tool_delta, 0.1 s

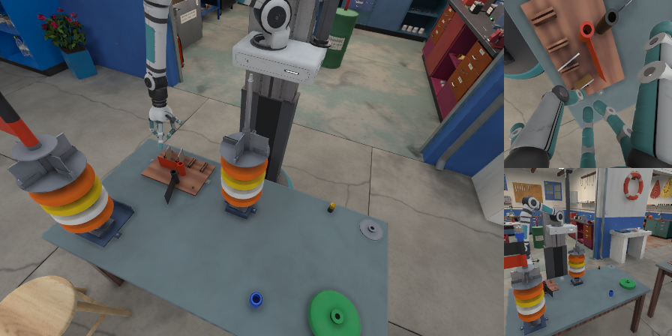R -351 743 849, -2 98 -18, -99 1 15, 18, tips 0 -17 147, 113 -37 129, 10 13 146, -10 14 147, -113 -36 129. Base. Camera 913, 6 74 67, 100 -8 0

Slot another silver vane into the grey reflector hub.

R476506516500503498501t500499500i500500500m500500500r500500500l500500500 B500500500
